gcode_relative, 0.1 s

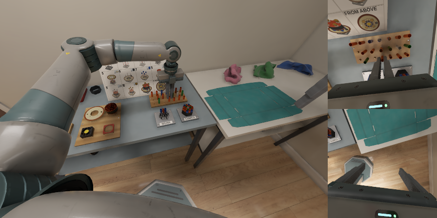R 447 -434 264, 0 0 -100, 0 -100 0, 128. L 628 74 61, 0 0 -100, 41 -91 0, 11. Base. Head 11 49. Camera 132 13 513, 64 12 -75, 19 -98 0

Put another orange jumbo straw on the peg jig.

T2 G91 G1 X0.9 Y0.1 Z7.2 A0.0 B0.0 C0.0 S7.2
